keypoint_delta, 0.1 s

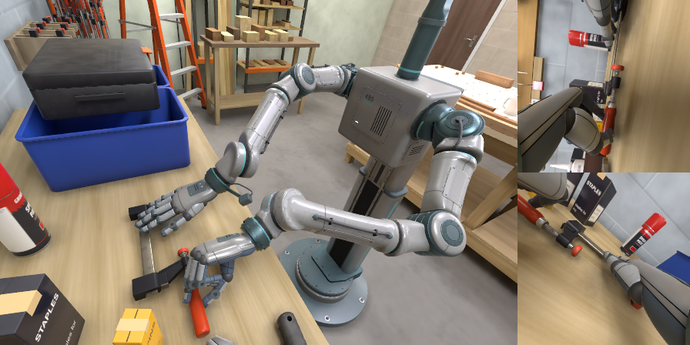R -138 491 385, -19 98 -9, -89 -21 -40, 26, tips 55 104 75, 27 141 91, 4 149 97, -18 142 92, -40 120 81. L -66 450 203, -23 69 -69, 95 32 0, 2, tips 15 -34 121, 15 -68 123, 6 -35 82, -9 -30 75, -17 -32 66. Camera 470, 6 61 79, 100 -9 0

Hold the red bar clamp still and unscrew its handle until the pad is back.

R498504500501500500508503503t500500500i500500500m499493507r500500500l501500500 L493498496506503504514509504t501485495i502513498m500501498r500500497l501500500
